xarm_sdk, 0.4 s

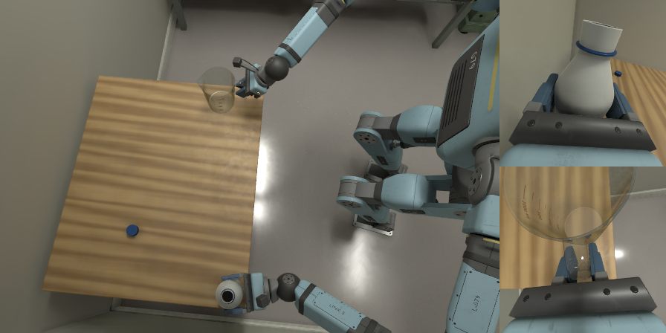R 754 76 90, 63 22 -74, 33 -94 0, 22. L 556 723 134, 90 44 0, 44 -90 0, 74. Camera 518 630 1087, 11 -28 -95, -94 -34 0
right.set_servo_cartesian([754.4, 76.4, 90.5, 180.0, -42.0, 19.4])
right.set_gripper_position(199)
left.set_servo_cartesian([555.7, 722.7, 134.4, 179.8, -89.8, 26.4])
left.set_gripper_position(670)

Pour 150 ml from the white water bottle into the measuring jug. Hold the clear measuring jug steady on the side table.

right.set_servo_cartesian([754.6, 75.6, 90.5, 180.0, -42.1, 19.4])
right.set_gripper_position(127)
left.set_servo_cartesian([556.0, 722.3, 137.4, 192.3, -89.9, 13.8])
left.set_gripper_position(591)
